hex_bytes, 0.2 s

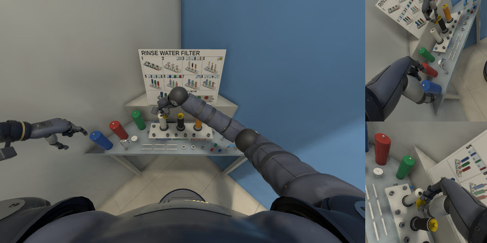R -92 521 413, 0 100 -1, -64 1 77, 6, tips 15 36 125, 24 58 126, 6 56 126, -10 42 58, -21 40 53. L -444 456 226, 0 100 0, -62 0 -78, 43, tips 15 -8 125, 15 -86 126, 6 -44 74, -10 -40 66, -21 -39 60. Base. Head 0 55. Camera 737, 0 82 57, 100 0 0

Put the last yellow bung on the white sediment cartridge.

81E97D842800800800FFF7FF80D8007F07EC7F78008008008008008007FA80F7EE8008008008008008008F8800800800800800800800800800800800800800800800800800800800800
